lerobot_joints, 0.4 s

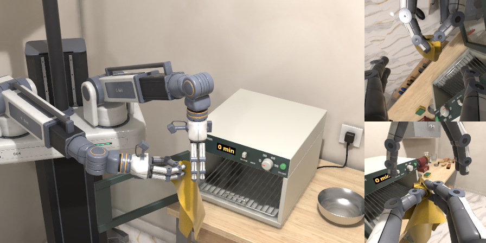R joints -32 85 72 84 -47 1, 510 330 301, 18 97 -14, 98 -18 0, 0, tips 0 -5 146, 12 4 146, -12 5 147. L joints 23 111 129 0 -111 -34, 523 374 328, 1 0 -100, -98 18 -1, 126, tips 0 75 145, 12 -74 147, -12 -74 147. Torso joints 715. Camera 1657 38 1106, -85 22 -48, 24 97 2
{"right_j1.pos": -32.3, "right_j2.pos": 85.4, "right_j3.pos": 72.0, "right_j4.pos": 83.6, "right_j5.pos": -47.0, "right_j6.pos": 1.1, "right_grip.pos": 0, "right_thumb_x.pos": 0.0, "right_thumb_y.pos": -5.3, "right_thumb_z.pos": 145.6, "right_index_x.pos": 11.5, "right_index_y.pos": 4.4, "right_index_z.pos": 146.4, "right_middle_x.pos": -11.5, "right_middle_y.pos": 5.2, "right_middle_z.pos": 146.7, "left_j1.pos": 23.2, "left_j2.pos": 111.2, "left_j3.pos": 129.0, "left_j4.pos": -0.1, "left_j5.pos": -110.7, "left_j6.pos": -33.5, "left_grip.pos": 100, "left_thumb_x.pos": 0.0, "left_thumb_y.pos": 75.0, "left_thumb_z.pos": 145.1, "left_index_x.pos": 11.5, "left_index_y.pos": -73.6, "left_index_z.pos": 146.8, "left_middle_x.pos": -11.5, "left_middle_y.pos": -73.5, "left_middle_z.pos": 146.7, "t1.pos": 715.0}

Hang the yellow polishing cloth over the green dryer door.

{"right_j1.pos": -32.9, "right_j2.pos": 86.3, "right_j3.pos": 63.5, "right_j4.pos": 80.5, "right_j5.pos": -45.1, "right_j6.pos": 4.3, "right_grip.pos": 0, "right_thumb_x.pos": 0.0, "right_thumb_y.pos": 23.2, "right_thumb_z.pos": 127.2, "right_index_x.pos": 11.5, "right_index_y.pos": -16.7, "right_index_z.pos": 134.2, "right_middle_x.pos": -11.5, "right_middle_y.pos": -17.2, "right_middle_z.pos": 134.7, "left_j1.pos": 28.2, "left_j2.pos": 114.1, "left_j3.pos": 139.9, "left_j4.pos": 0.0, "left_j5.pos": -113.7, "left_j6.pos": -34.3, "left_grip.pos": 100, "left_thumb_x.pos": 0.0, "left_thumb_y.pos": 75.3, "left_thumb_z.pos": 145.0, "left_index_x.pos": 11.5, "left_index_y.pos": -74.3, "left_index_z.pos": 147.1, "left_middle_x.pos": -11.5, "left_middle_y.pos": -73.8, "left_middle_z.pos": 146.7, "t1.pos": 715.0}
